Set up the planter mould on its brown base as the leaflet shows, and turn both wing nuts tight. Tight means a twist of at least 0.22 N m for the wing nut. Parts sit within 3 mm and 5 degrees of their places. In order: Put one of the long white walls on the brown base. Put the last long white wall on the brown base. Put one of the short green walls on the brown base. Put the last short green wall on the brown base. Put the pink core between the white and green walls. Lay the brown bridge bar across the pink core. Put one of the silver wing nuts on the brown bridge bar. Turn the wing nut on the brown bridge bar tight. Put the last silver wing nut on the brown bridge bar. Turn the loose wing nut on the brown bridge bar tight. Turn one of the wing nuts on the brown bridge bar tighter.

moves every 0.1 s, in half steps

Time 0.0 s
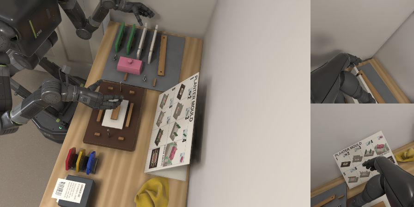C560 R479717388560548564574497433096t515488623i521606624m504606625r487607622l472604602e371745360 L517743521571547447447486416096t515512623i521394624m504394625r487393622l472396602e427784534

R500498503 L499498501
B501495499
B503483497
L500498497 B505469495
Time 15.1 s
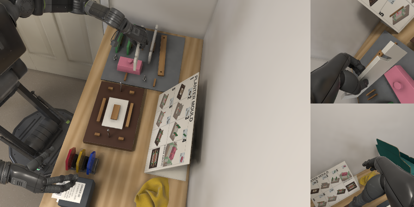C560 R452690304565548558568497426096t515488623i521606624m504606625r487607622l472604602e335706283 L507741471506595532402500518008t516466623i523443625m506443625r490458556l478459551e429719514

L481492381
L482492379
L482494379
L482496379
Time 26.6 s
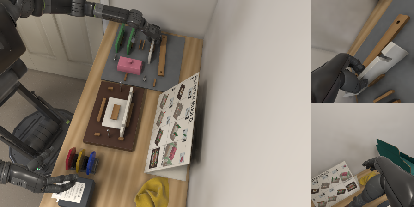C560 R452690304565548558568497426096t515488623i521606624m504606625r487607622l472604602e335706283 L528769505505594534402499518008t515464624i523441625m507442625r490460561l479460555e426723513

L499472496r500500497l500500498
L495452486
L490438469r500499497l500499498
L485432446
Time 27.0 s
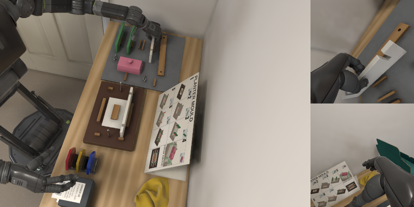C560 R452690305565548558568497426096t515488623i521606624m504606625r487607622l472604602e335706283 L527760501506594534402500518008t516464624i523441625m507442625r490459558l479460553e427721514

L480436426e514490498
L473442407t500490497m499506498r500499498l500499498
L469448400
L466452394
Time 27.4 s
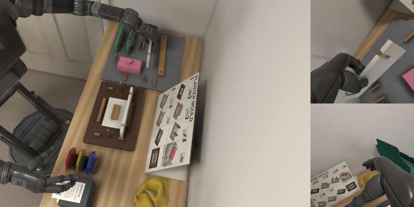C560 R452690304565548558568497426096t515488623i521606624m504606625r487607622l472604602e335706283 L522750483506594534402500518008t516464624i523441625m506442626r490458556l478458551e430721512

L465456396r499498499
L464458394
L461460397
L458462397
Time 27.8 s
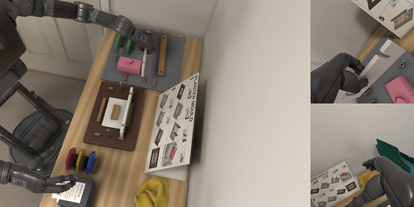C560 R452690304565548558568497426096t515488623i521606624m504606625r487607622l472604602e335706283 L515742462506594534402500518008t516464624i523441625m506442626r490457555l478458551e436724503

L452464397500498500500
L449468397
L446472399
L442476401
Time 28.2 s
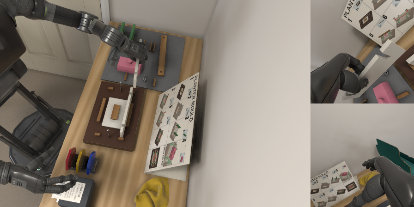C560 R452690304565548558568497426096t515488623i521606624m504606625r487607622l472604602e335706283 L505736441506594534401500517008t516464624i523441625m506442626r490457555l478458551e442727490

L441478405t499490497i500504499
L445482415e527496441
L450486426e547448486
L452490435e565404513
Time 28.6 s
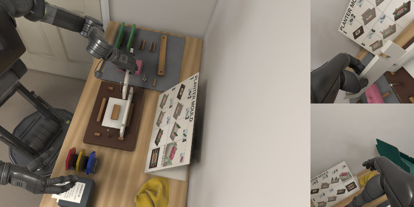C560 R452690304566548558568497426096t515488623i521606624m504606625r487607622l472604602e335706283 L494733424506594534401501517008t515464624i524441625m506442626r490457555l478458551e449725480

L451494439e569384509
L444496435e564386484
L436496426e558390456
L426498419498498504500e549400429
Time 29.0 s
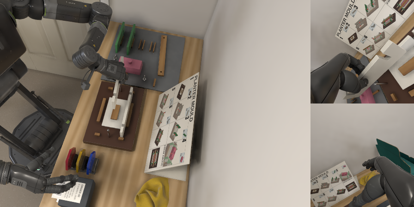C560 R452690304565548558568497426096t515488623i521606624m504606625r487607622l472604602e335706283 L483733410506594535401500517008t515464624i524441625m506442626r490457555l478458551e462703477

L426502419e538412418
L430510426e524438414
L442526439e512462423
L459544456e505480441
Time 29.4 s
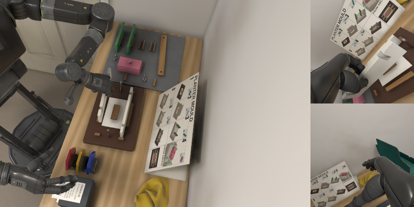C560 R452690304566548558568497426096t515488623i521606624m504606625r487607622l472604602e335706283 L471736397505594535401500516008t515464624i524441625m506442626r490457555l478458551e467690460

L475560477e501486460
L487570493e501490477
L496570501e501490483
L500562503e500496489
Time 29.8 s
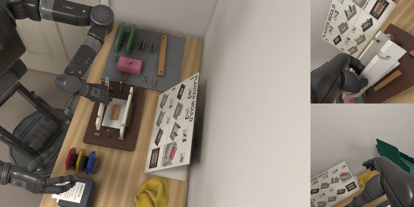C560 R452690304565548558568497426096t515488623i521606624m504606625r487607622l472604602e335706283 L468751393505594535401499516008t515464624i524441625m506442626r490457555l478458551e467688454

L500546503
L500530503
L499516501
hold
